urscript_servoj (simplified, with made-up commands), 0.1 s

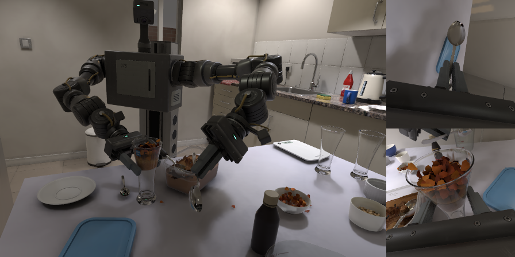R joints 73 -18 -80 50 -23 -3 -112, 604 339 112, 28 88 -38, 95 -30 0, 60. L joints 113 68 -123 81 -25 20 -20, 671 507 168, 70 -39 -60, 35 -54 76, 7. Torso joints 600. Camera 1111 634 404, -91 -30 -29, -33 94 6
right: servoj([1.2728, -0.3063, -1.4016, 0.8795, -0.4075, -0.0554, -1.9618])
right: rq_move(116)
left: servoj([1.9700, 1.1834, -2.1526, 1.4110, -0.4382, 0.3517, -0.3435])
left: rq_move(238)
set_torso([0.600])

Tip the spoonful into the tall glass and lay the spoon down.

right: servoj([1.2702, -0.3058, -1.4032, 0.8799, -0.4035, -0.0548, -1.9642])
right: rq_move(138)
left: servoj([1.9327, 1.1118, -2.1564, 1.3408, -0.5213, 0.2552, -0.5653])
left: rq_move(255)
set_torso([0.601])
